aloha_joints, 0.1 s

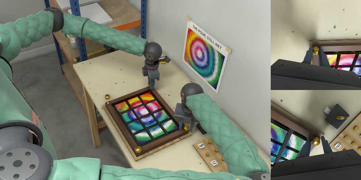R joints 76 32 -99 101 -106 76 30, 729 -46 48, 1 0 -100, 68 -74 1, 35. L joints 64 49 -82 102 71 -82 34, 749 261 50, 0 0 -100, -31 -95 0, 23. Torso joints 780. Base. Camera 144 -590 1029, 37 61 -70, 85 -52 -1
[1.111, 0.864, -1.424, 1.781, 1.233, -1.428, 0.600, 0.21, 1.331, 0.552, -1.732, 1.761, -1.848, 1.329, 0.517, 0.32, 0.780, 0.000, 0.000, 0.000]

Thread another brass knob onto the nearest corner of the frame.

[1.137, 0.864, -1.463, 1.778, 1.246, -1.409, 0.121, 0.00, 1.363, 0.546, -1.775, 1.758, -1.820, 1.298, 0.042, 0.32, 0.781, 0.000, 0.000, 0.000]
